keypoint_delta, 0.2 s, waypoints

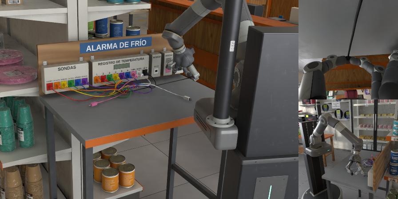R 245 635 1961, 43 86 27, -44 -7 90, 8, tips 0 -17 157, 30 124 157, 0 14 159, -30 127 155. Camera 687, 2 36 93, 100 -4 0

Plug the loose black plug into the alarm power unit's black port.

R523496508490500522492501505t500521486i500500500m500467476r500500500
